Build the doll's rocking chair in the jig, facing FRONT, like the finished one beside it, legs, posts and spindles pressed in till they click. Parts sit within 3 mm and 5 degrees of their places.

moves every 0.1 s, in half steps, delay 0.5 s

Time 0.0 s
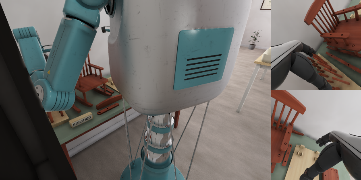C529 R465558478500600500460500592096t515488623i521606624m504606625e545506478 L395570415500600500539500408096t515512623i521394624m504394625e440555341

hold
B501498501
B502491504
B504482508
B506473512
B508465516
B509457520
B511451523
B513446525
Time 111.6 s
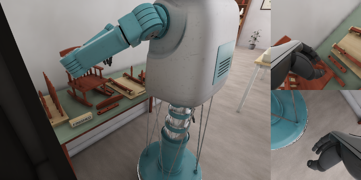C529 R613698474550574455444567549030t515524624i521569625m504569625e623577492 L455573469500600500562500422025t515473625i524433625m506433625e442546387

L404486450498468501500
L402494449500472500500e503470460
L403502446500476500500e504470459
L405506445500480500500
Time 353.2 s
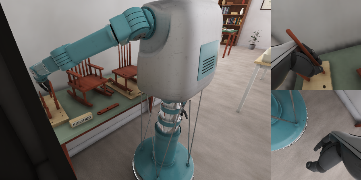C529 R602700487550575456444567549024t515519624i516574626m506543574e618581486 L360614456514596526589500454004t516464624i524446625m506443625e430542395

L491420501
L493408500
L500404496
L506400494
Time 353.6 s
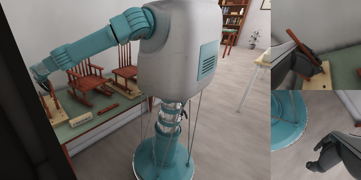C529 R602700487550575456444567549024t515519624i516574626m506543574e618581486 L360613456514596526589500454004t516464624i523446625m506443625e430542394

L509402496i500502499
L507414503
L502430506t499495498
L500460504m500505498
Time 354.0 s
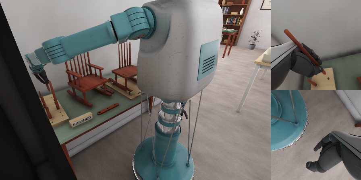C529 R602700487550575456444567549024t515519624i516574626m506543574e617581486 L358597456513596526589500454004t516464624i523446625m506443625e427533388

L500484500
hold
hold
hold
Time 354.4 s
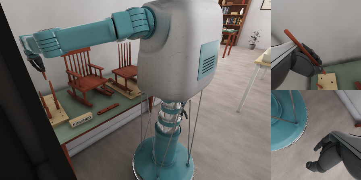C529 R602700487550575456444567549024t515519624i516574626m506543574e617581486 L360577456513596526589500454004t516464624i523446625m506443625e427525382

B495500500
B483500500
B469501500
L504496495 B463501501
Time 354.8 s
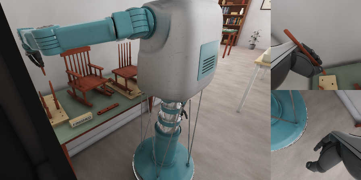C529 R602700487550575456444567549024t515519624i516574626m506543574e617581486 L360572456513596526589500454004t516464624i523447625m506444625e427523381

B467501501
B481500500
hold
hold
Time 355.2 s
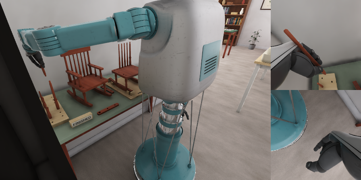C529 R605700484550574456444567549024t515519624i516574626m506543574e619581484 L363572453514596526589500454004t516464624i523447625m506444625e429523379

hold
hold
Lt499494499i500501500
hold
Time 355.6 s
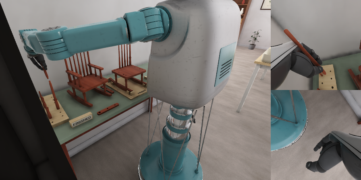C529 R613700474550575456444566550024t515519624i516574626m506543574e628581474 L371572443513596526589500454004t516464624i523447625m506444625e438523369

hold
hold
hold
hold
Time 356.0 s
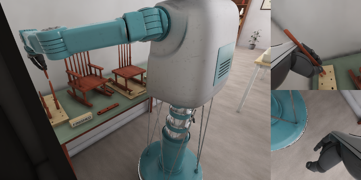C529 R613700475550575456444566549024t515519624i516574626m506543574e628581474 L371572444513596526589500454004t516464624i523447625m506444625e437523370

L521478489
L544454479
L568438480
L585438488t499493497m499506497
L597446502t500492497
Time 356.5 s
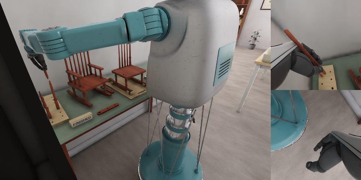C529 R613700475550575456444567549024t515519624i516574626m506543574e628581474 L371572444513596526589500454004t516464624i524446625m506444625e437523370

L604458516500502500500t500491497i499502499
L607470529t499492498
L606478539m500506497
L604486547503502501500
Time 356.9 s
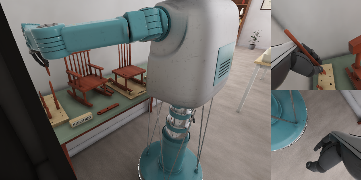C529 R613700475550575456444567549024t515519624i516574626m506543574e628581474 L379564441513596526589500454004t516464624i524446625m506444625e440519360

L601490553
L599496560502502503500
L592500569503502505500e475510554
L583510577503504505500
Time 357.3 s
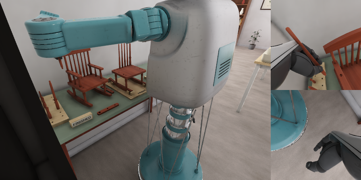C529 R613700475550575456444567549024t515519624i516574626m506543574e628581474 L400555443512596526589501454003t516463624i523446625m506444625e444516352

L575516583503504505500
L571526587503504505500
L568532587503502505500
L567536585503502505500
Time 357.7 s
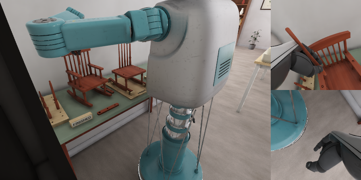C529 R613700475550575456444567549024t515519624i516574626m506543574e628581474 L421552454510596527588504453003t516463624i523446625m506444625e441517356

L565538586505502504500t498493497e505534604
L564542585505502504500t498494498e512532599
L562544584503502505500t498495499i500501500m500505498e522534600
L560546585503502505500t499494498m500506497e530536597
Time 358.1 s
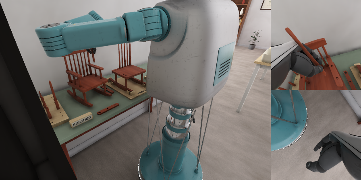C529 R613700475550575456444567549024t515519624i516574626m506543574e628581474 L438556471507595530587509451003t516463624i523446625m506444625e436522374

L556546583503504505500t499495499m500505498e534534590
L544540572503504505500t499494498i500502499m500506497e534528571
L532532553503502505500t499493498e528522551
L517518530t499492497m500507497
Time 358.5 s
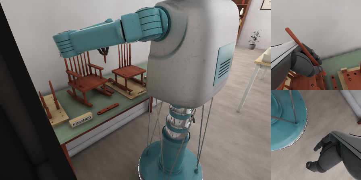C529 R613700475550575456444567549024t515519624i516574626m506543574e628581474 L452563489505595532586513450003t515463624i523446625m506444625e437529396

Lt499493498m500506497
Lt499495498i500501500
hold
hold
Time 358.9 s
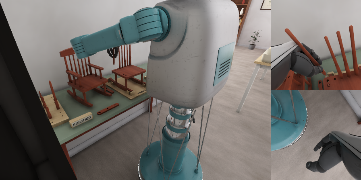C529 R613700475550575456444567549024t515519624i516574626m506543574e628581474 L463573506502594534584517449004t515464624i524446625m506444625e444536415

L507510493502500503500t499493498
L515522486504500507500
L516530485504500507500
L512528490
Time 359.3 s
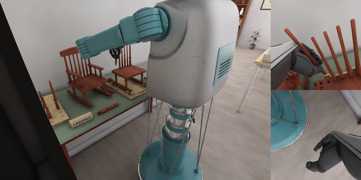C529 R613700475550575456444567549024t515519624i516574626m506543574e628581474 L465575510501594535584518449003t515464624i524447625m507444625e446538418

L507520496499498503500
L502510499
L502506499
L501506497
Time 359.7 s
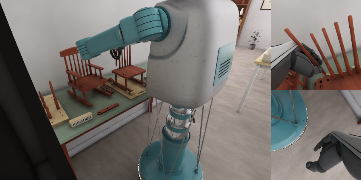C529 R613700475550575456444567549024t515519624i516574626m506543574e628581474 L467577509499593536583521449003t515464624i524447625m507444625e447540418

L502504496
L502502496499500498500
L498500504494500494500
L492500510488500489500
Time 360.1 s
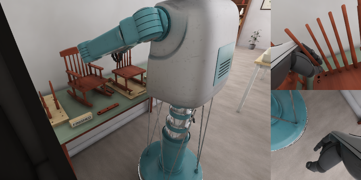C529 R613700475550575456444567549024t515519624i516574626m506543574e628581474 L468581507496593537583523450003t515464624i524447625m507444625e448543417

L489500512486500485500e496480512
L489500512486502485500
L490502511488502489500
L493504507492500491500
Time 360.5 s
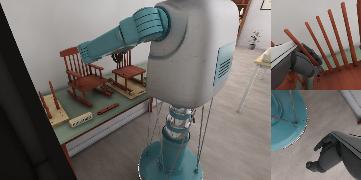C529 R613700475550575456444567549024t515519624i516574626m506543574e628581474 L469582507497593537583523450004t515464624i524447625m507444625e448543417

hold
L498504501t500492498m499507497
Lt500490497i499502499
Lt500489497m499508496
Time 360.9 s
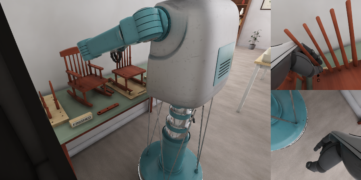C529 R613700475550575456444567549024t515519624i516574626m506543574e628581474 L467582509505596528585510448004t515464624i524447625m507444625e447540419

hold
L500504500t500490497
L500508500497500499500
L500510500
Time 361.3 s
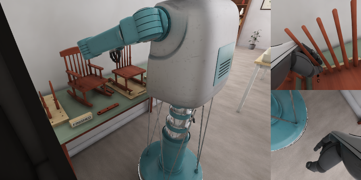C529 R613700475550575456444567549024t515519624i516574626m506543574e628581474 L466582509509597524585505448003t515464624i524447625m507444625e447539420

L500510500500500500500
L501508497t500495498i500501499m500504498
L501508497t499500500i500501500m500500501
Lt500501500i500499500m500499500
